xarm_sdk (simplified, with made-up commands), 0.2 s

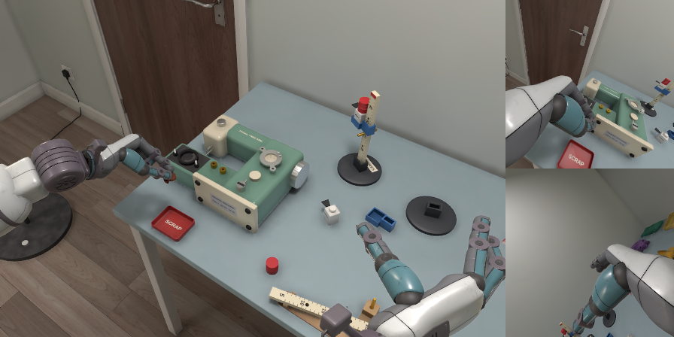R 710 -155 450, 87 47 -15, 49 -86 13, 119, tips 21 -14 152, 30 130 154, 6 130 155. L 779 428 161, 42 -62 -67, -80 -60 6, 0, tips 22 -48 153, 25 -66 155, 9 -56 78. Base. Camera 314 -179 931, 55 41 -72, 58 -82 -2
right.set_servo_cartesian([710.0, -155.0, 450.5, 139.3, -78.4, 69.9])
right.set_gripper_position(850)
right.move_thumb(21.3, -13.6, 151.9)
right.move_index(30.0, 129.6, 153.6)
right.move_middle(5.7, 130.3, 154.5)
left.set_servo_cartesian([779.0, 428.2, 160.7, 175.0, -48.1, -49.3])
left.set_gripper_position(0)
left.move_thumb(21.6, -47.9, 152.7)
left.move_index(25.3, -66.1, 155.2)
left.move_middle(8.7, -55.7, 78.4)
base.move(0.0, 0.0, 0.0)

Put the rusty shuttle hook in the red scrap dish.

right.set_servo_cartesian([710.2, -155.0, 450.3, 139.5, -78.4, 69.6])
left.set_servo_cartesian([759.3, 417.0, 151.4, 174.3, -47.7, -40.0])
left.move_thumb(23.9, -61.0, 148.5)
left.move_index(27.2, -53.0, 150.6)
left.move_middle(8.7, -55.8, 79.2)
